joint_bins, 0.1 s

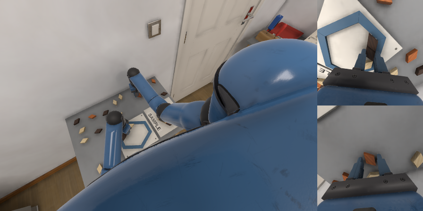R joints -2 25 70 0 -95 17, 587 -201 23, 0 1 -100, 27 96 1, 40. L joints -34 2 106 0 -107 -28, 380 14 39, 0 0 -100, 89 46 0, 26. Torso joints 702. Base. Camera 83 -36 809, 38 -26 -89, -57 -82 0

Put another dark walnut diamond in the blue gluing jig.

128 128 128 128 128 128 63 128 128 128 128 128 128 109 128 128 128 128
